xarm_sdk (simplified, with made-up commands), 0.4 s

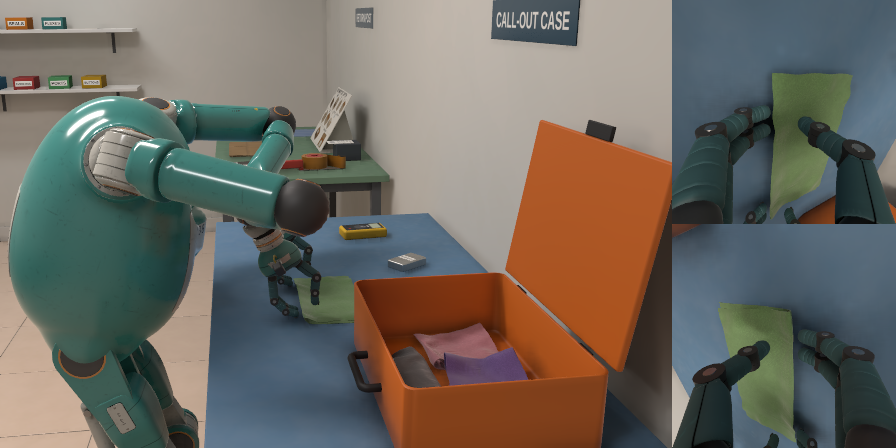R 357 -100 832, 43 -2 -90, -91 1 -43, 31, tips 0 -24 145, 12 23 146, -12 23 146. L 361 84 834, 42 0 -91, 91 1 42, 30, tips 0 24 145, 12 -23 147, -12 -23 146. Base. Camera 215 -1559 1419, 14 95 -27, 99 -15 -1
right.set_servo_cartesian([357.3, -100.2, 832.1, -154.8, -0.8, -90.7])
right.set_gripper_position(206)
right.move_thumb(0.0, -24.5, 145.2)
right.move_index(11.5, 23.3, 146.2)
right.move_middle(-11.5, 23.1, 146.4)
left.set_servo_cartesian([360.9, 84.2, 833.6, 155.1, 0.3, 90.5])
left.set_gripper_position(203)
left.move_thumb(0.0, 24.3, 145.1)
left.move_index(11.5, -23.0, 146.8)
left.move_middle(-11.5, -23.0, 146.3)
base.move(0.0, 0.0, 0.0)

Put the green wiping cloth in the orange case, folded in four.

right.set_servo_cartesian([350.2, -99.7, 834.8, -154.9, -0.8, -90.7])
right.set_gripper_position(203)
right.move_thumb(0.0, -24.3, 145.4)
right.move_index(11.5, 23.2, 146.1)
right.move_middle(-11.5, 22.7, 146.4)
left.set_servo_cartesian([354.7, 83.9, 836.0, 155.0, 0.2, 90.6])
left.set_gripper_position(202)
left.move_thumb(0.0, 24.8, 145.2)
left.move_index(11.5, -22.6, 146.7)
left.move_middle(-11.5, -23.2, 146.2)
base.move(0.0, 0.1, 0.0)
